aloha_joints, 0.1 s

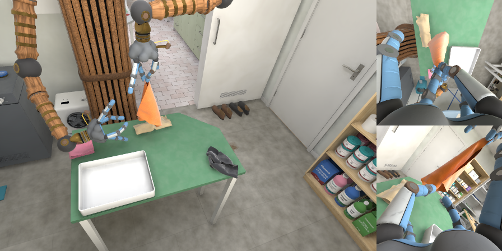R joints 44 26 -83 54 130 -84 -30, 524 37 1048, -21 97 10, 98 21 0, 30, tips 0 -25 179, 146 0 158, 0 25 179, -144 0 160. L joints 51 86 -98 129 81 -87 -54, 519 169 1299, 0 0 -100, 68 74 0, 0, tips 0 10 182, 115 0 177, -2 -4 181, -123 0 175. Torso joints 674. Base. Camera 1378 15 1860, -64 30 -70, 34 94 9
[0.896, 1.493, -1.705, 2.256, 1.422, -1.516, -0.944, 0.00, 0.000, 0.010, 0.182, 0.115, 0.000, 0.177, -0.002, -0.004, 0.181, -0.123, 0.000, 0.175, 0.774, 0.452, -1.448, 0.949, 2.268, -1.459, -0.529, 0.15, 0.000, -0.025, 0.179, 0.146, 0.000, 0.158, 0.000, 0.025, 0.179, -0.144, 0.000, 0.160, 0.674, 0.000, 0.000, 0.000]

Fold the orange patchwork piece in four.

[0.897, 1.495, -1.705, 2.264, 1.424, -1.516, -0.816, 0.00, 0.000, -0.013, 0.169, 0.115, 0.000, 0.177, 0.000, 0.023, 0.164, -0.129, 0.000, 0.171, 0.772, 0.453, -1.443, 0.953, 2.270, -1.457, -0.527, 0.15, 0.000, -0.025, 0.179, 0.146, 0.000, 0.157, 0.000, 0.025, 0.179, -0.147, 0.000, 0.156, 0.674, 0.000, 0.000, 0.000]
